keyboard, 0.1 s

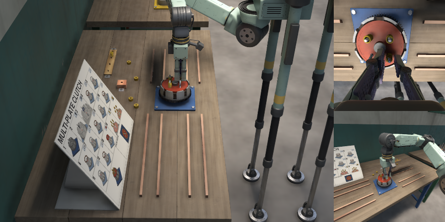R 43 949 1492, 0 100 0, 2 0 100, 20. Base. Camera 1052, -1 60 80, 100 1 0

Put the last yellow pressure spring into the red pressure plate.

> a1 r6 w1
